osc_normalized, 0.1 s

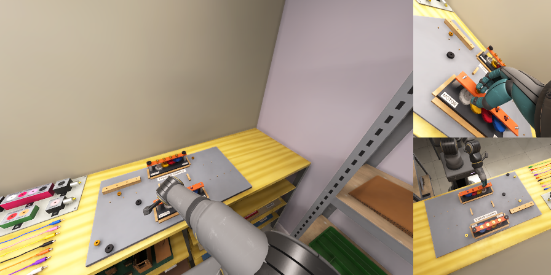R 394 126 99, 3 1 -100, 100 2 3, 18, tips 13 23 105, 20 54 104, 5 53 104. Base. Camera 18 121 625, 76 -35 -55, -42 -91 0

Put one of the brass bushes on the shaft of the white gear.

[0.001, 0.001, 0.004, 0.000, 0.000, 0.000, 0.41, 0.000, -0.010, 0.000, 0.000, 0.013, 0.000, 0.000, 0.013, 0.003, 0.000, 0.000, 0.000]
